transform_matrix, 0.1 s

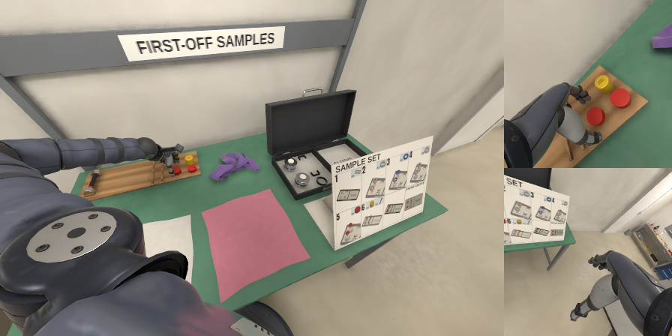R 386 -471 1225, 0 0 -100, 100 0 0, 96, tips 15 -12 123, 21 106 124, 4 106 125, -13 107 122, -28 104 102. L 403 636 896, 0 -1 -100, -77 -64 1, 69, tips 15 -5 125, 24 -88 125, 6 -89 125, -10 -40 66, -21 -39 59. Base. Head 32 46. Camera 118 43 1459, 59 36 -72, 52 -85 0
right matrix: -0.001 1.000 0.000 0.386 1.000 0.001 0.000 -0.471 0.000 0.000 -1.000 1.225; gripper: 0.096; thumb: 0.015 -0.012 0.123; index: 0.021 0.106 0.124; middle: 0.004 0.106 0.125; ring: -0.013 0.107 0.122; little: -0.028 0.104 0.102
left matrix: 0.637 -0.771 -0.004 0.403 -0.771 -0.637 -0.006 0.636 0.002 0.007 -1.000 0.896; gripper: 0.069; thumb: 0.015 -0.005 0.125; index: 0.024 -0.088 0.125; middle: 0.006 -0.089 0.125; ring: -0.010 -0.040 0.066; little: -0.021 -0.039 0.059
base: 0.000 0.000 0.000
head: 0.551 0.800

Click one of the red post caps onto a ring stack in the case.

right matrix: -0.001 1.000 0.000 0.387 1.000 0.001 0.000 -0.472 0.000 0.000 -1.000 1.225
left matrix: 0.640 -0.768 -0.003 0.402 -0.768 -0.640 -0.002 0.637 -0.001 0.004 -1.000 0.877
base: 0.000 0.000 0.001
